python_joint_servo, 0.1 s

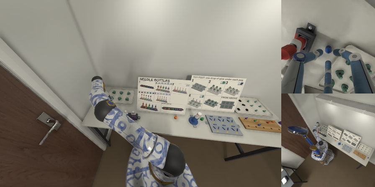R joints -53 68 -52 56 49 76 31, 578 329 836, -2 0 -100, 94 -33 -2, 32, tips 0 -24 146, 20 12 146, -21 12 147. Torso joints 483. Base. Camera 18 135 1507, 67 -14 -73, -20 -98 0
arm.servo_j([-0.929, 1.185, -0.903, 0.969, 0.860, 1.323, 0.533])
arm.gripper.move(0.032)
arm.move_thumb(0.000, -0.024, 0.146)
arm.move_index(0.020, 0.012, 0.146)
arm.move_middle(-0.021, 0.012, 0.147)
torso.move(0.483)
base.move(0.000, 0.000, 0.000)

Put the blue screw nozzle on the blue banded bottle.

arm.servo_j([-0.934, 1.201, -0.888, 0.996, 0.867, 1.284, 0.524])
arm.move_thumb(0.000, -0.023, 0.146)
arm.move_index(0.021, 0.012, 0.146)
